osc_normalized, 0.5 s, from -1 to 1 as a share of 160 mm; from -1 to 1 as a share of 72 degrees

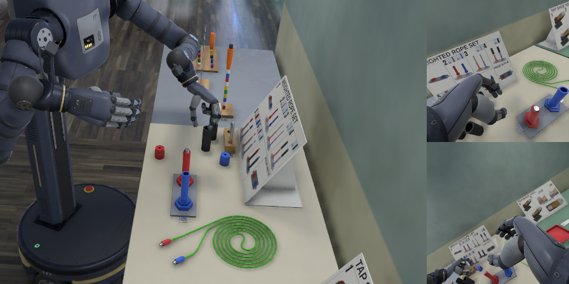R 456 -378 452, 25 89 -39, 97 -25 5, 49, tips 15 15 124, 21 79 126, 4 79 125, -12 80 122, -27 82 110. L 533 -15 195, 11 -38 -92, -98 -21 -3, 32, tips 15 -23 124, 23 -70 125, 7 -70 125, -10 -40 66, -21 -39 59. Base. Camera 930 -1209 1024, -23 78 -58, 93 34 9

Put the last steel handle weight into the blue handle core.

[0.000, 0.000, 0.000, 0.000, 0.000, 0.000, -0.04, 0.000, 0.000, 0.000, 0.000, 0.000, 0.000, 0.000, 0.000, 0.000, 0.000, 0.000, 0.000, 0.000, 0.000, 0.000, 0.182, 0.661, -0.123, -0.039, 0.001, 0.150, 0.35, 0.000, 0.000, 0.000, 0.000, 0.000, 0.000, 0.000, 0.000, 0.000, 0.000, 0.000, 0.000, 0.000, 0.000, 0.000, 0.000, 0.000, 0.000]
